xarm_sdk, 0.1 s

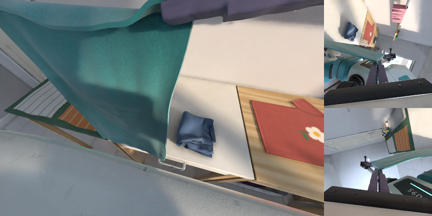R 257 33 1265, 5 97 -25, -42 -20 -88, 4. L 258 280 1264, 5 -97 -25, 42 -21 88, 4. Base. Head 14 54. Camera 140 18 1283, 57 14 -81, 25 -97 0
right.set_servo_cartesian([256.9, 33.5, 1265.0, -105.7, 23.4, -9.5])
right.set_gripper_position(26)
left.set_servo_cartesian([257.6, 279.9, 1264.5, 105.7, 23.7, 9.1])
left.set_gripper_position(29)
base.move(0.0, 0.0, 0.0)
head.move(14.2, 54.3)

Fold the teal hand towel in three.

right.set_servo_cartesian([271.5, 33.6, 1251.0, -105.8, 23.5, -9.6])
right.set_gripper_position(40)
left.set_servo_cartesian([273.2, 280.1, 1251.1, 105.8, 23.7, 9.2])
left.set_gripper_position(40)
base.move(-0.2, 0.0, 0.0)
